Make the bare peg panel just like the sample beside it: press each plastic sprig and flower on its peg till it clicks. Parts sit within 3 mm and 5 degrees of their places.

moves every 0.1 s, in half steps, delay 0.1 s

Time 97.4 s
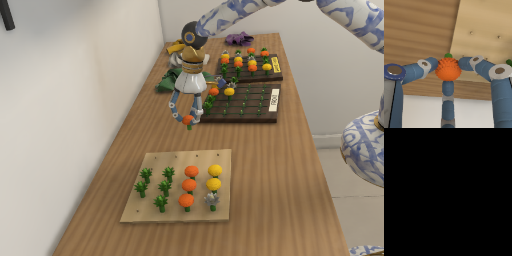C527 R488638543482598499454490412033t500476646i521513646m479512646e567544512

R551494604500504498500
R553496602500504500500
R551498602500504500500
R551498604500504500500
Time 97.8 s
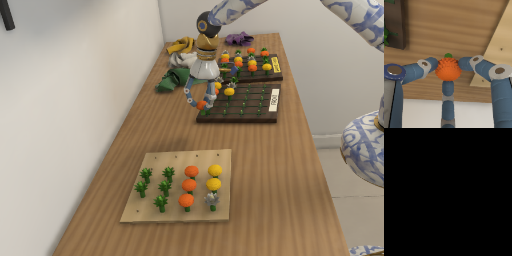C527 R499637565482598499451490413033t500476646i521513646m479512646e572542523

R551502604502504498500
R551502604502504498500
R551506604500504500500
R551512602500504500500e510520551
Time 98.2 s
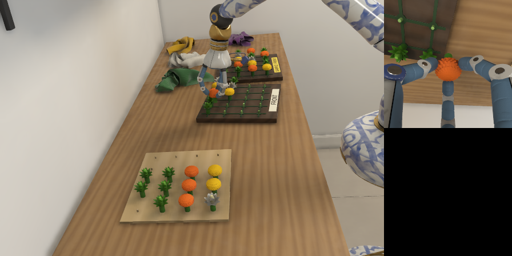C527 R508638584482598499449490414033t500476646i521513646m479512646e575544534

R543520591e505524546
R535530573e503528542
R523536546e502524530
R511532521e499516516
